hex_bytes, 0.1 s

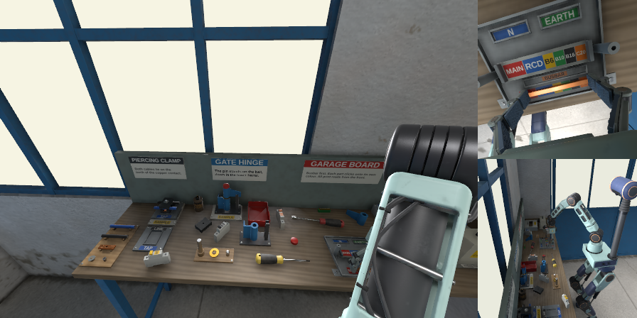R 472 629 356, 0 100 0, 100 0 -3, 119. Base. Camera 1505, 0 47 89, 100 0 0

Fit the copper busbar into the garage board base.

8277FF7A0800800800299800800800
